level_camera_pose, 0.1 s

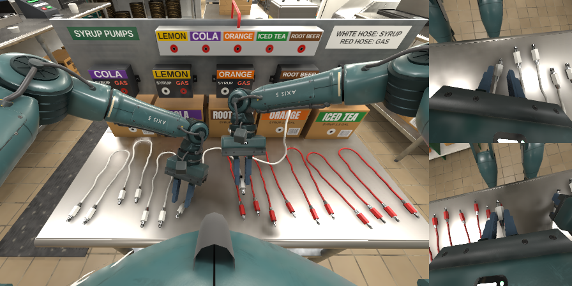R 75 413 261, 2 81 -59, -100 0 -2, 16. L -97 481 236, -21 82 -54, -93 0 36, 30. Base. Head 0 46. Camera 519, 0 72 70, 100 0 0
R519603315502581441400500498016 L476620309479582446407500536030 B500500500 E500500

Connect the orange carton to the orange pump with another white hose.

R519603315502581441400500498000 L475623309478582447407500538030
